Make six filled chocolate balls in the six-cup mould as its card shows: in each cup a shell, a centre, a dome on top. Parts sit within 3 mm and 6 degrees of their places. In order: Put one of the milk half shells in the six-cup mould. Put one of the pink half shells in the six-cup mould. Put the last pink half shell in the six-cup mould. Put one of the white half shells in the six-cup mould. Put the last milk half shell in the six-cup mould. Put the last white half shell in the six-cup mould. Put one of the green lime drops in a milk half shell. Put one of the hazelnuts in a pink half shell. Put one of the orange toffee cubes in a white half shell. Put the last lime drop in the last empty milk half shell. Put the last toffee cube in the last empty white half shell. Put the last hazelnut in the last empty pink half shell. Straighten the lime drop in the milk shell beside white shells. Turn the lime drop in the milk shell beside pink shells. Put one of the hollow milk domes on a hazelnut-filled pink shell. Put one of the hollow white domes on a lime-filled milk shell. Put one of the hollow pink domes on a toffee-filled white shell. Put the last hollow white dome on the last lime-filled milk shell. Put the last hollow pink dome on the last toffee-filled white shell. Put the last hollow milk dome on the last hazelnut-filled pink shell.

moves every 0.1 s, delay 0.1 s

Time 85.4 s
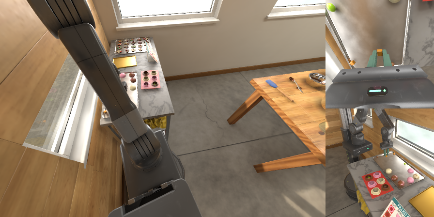C556 R433657381500600500599500512016e447521330

R526497546500501500500
R526499546
R526500545500500500500
R526500545
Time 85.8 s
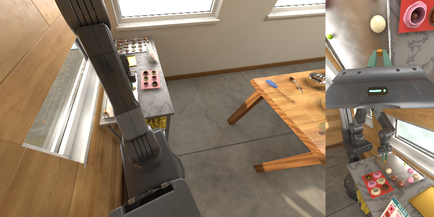C556 R444656402500600500599500512016e453525341

R527499545
R527499545
R526500545
R525501543
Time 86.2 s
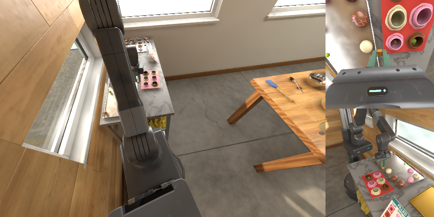C556 R456656422500600499599500512016e459533353

R523502540
R519504533501501500500
R514507525
R508509514
